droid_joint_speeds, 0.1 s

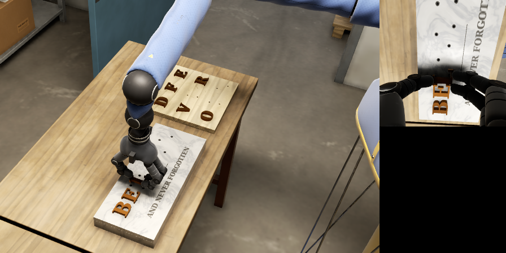R joints 91 19 -112 89 -69 1 0, 798 -30 56, 1 0 -100, -94 35 -1, 35, tips 0 -30 159, 15 28 160, -15 28 160. Torso joints 805. Base. Camera 715 916 1182, -4 -73 -69, -100 -2 8

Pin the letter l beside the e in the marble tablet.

[-0.03, -0.01, -0.01, -0.03, 0.02, -0.02, -0.02, 0.87, 0.000, 0.000, 0.000, 0.000, 0.000, 0.000, 0.000, 0.000, 0.000, 0.000, 0.000, 0.000, 0.00]
